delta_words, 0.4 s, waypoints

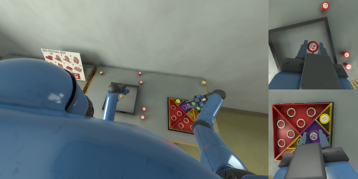R 484 760 274, -50 87 -1, -2 0 100, 40. L -75 721 397, 28 87 41, 83 -1 -55, 39. Base. Camera 850, 0 87 49, 100 0 0

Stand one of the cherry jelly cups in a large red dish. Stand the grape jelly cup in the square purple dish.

R down 12 tipaway 0 close 3 L right 0 close 2 B500500500
